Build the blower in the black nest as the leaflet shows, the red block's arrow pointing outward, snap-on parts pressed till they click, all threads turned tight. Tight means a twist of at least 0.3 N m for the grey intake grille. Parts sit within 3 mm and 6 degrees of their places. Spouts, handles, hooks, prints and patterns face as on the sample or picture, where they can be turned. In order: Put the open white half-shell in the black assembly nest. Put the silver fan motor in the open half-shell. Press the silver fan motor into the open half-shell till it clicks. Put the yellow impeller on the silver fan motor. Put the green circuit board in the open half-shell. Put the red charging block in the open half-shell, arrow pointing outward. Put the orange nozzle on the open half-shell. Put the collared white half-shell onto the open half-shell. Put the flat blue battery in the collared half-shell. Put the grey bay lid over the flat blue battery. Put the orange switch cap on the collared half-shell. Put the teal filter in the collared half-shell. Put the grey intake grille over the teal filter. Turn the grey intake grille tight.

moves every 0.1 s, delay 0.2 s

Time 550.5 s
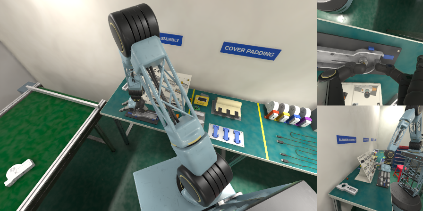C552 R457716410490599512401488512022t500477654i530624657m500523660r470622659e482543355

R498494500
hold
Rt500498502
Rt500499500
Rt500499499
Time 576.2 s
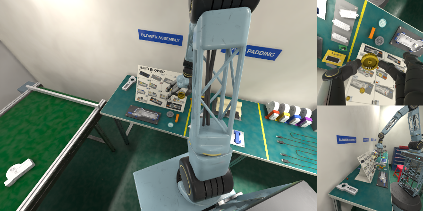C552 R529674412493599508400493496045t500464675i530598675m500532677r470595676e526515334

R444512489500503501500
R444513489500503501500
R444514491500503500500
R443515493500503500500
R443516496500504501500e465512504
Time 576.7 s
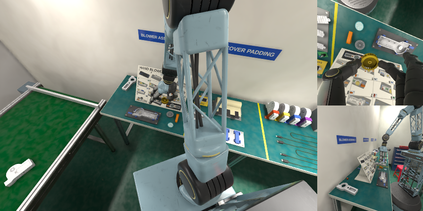C552 R504679407493599508400493501045t500464675i530598675m500532677r470595676e513516333

R444517497500504501500
R445520501500503500500
R447523504500503500500
R452529508500504501500
R459534509500504501500
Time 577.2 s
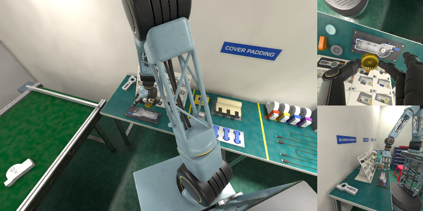C552 R473691406495600508401494509045t500464675i530598675m500532677r470595676e494524336

R471536507
R482534505500501501500
R493525503501501501500
R498516501
R500508500
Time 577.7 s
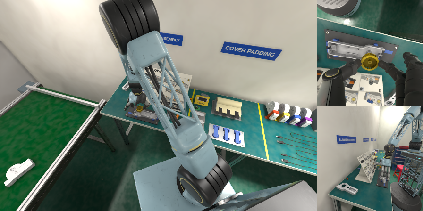C552 R462706409495600508401494512045t500464675i530598675m500532677r470595676e482537346

hold
hold
hold
hold
R501501500
R502503499
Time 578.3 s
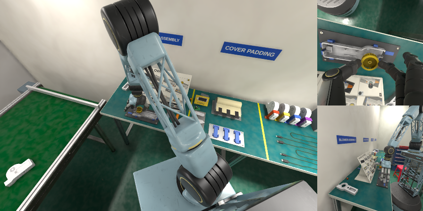C552 R462708409494599509401493512045t500464675i530598675m500532677r470595676e482538348

R502504499500500501500
R502505499
R501504500
R500505500499500500500e496504502
R499505500
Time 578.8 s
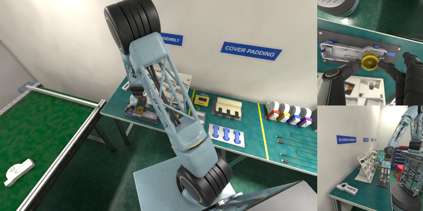C552 R462710408493599509401492512045t500464675i530598675m500532677r470595676e483538350

R500505500
R501504500
R501504500
hold
hold
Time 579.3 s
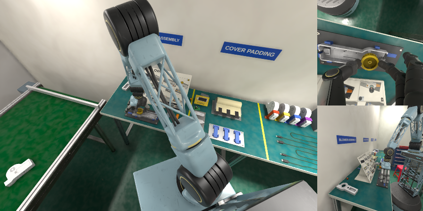C552 R463712408494599508401493512045t500464675i530598675m500533677r470595676e482540351

hold
R500504500
R500508500
R500511500
R499513500
R499515500
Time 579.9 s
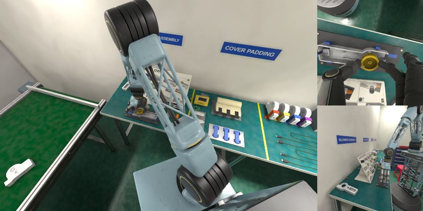C552 R462713409493599508401492512045t500465675i530598675m500533677r470595676e482541352

R499516499
hold
hold
R499510500
R500505500
R500501500
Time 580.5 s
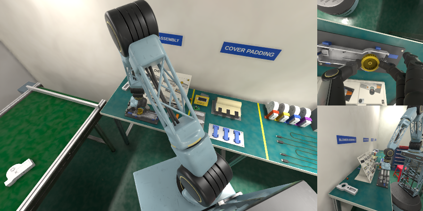C552 R462714409493599509401492512044t500465674i530598675m500533676r470595676e481541353

R500499500
R500499500
hold
hold
Rt500508498m500488497
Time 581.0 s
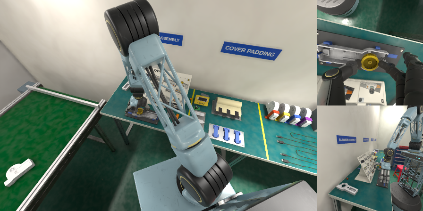C552 R463713408494599508401493512045t500465675i530598675m500533677r470595676e482541351

Rt500500499m500499500
Rt500499500m500501500
hold
Rt500499500
Rt500499500m500501500
Rt500495500i500502499m500504500r500502499
Rt500494500i500514492m500506500r500514492
Rt500495501i500516490r500520489
Ri500514490m500502501r500518489
R500498500t500499501i500511491r500513491
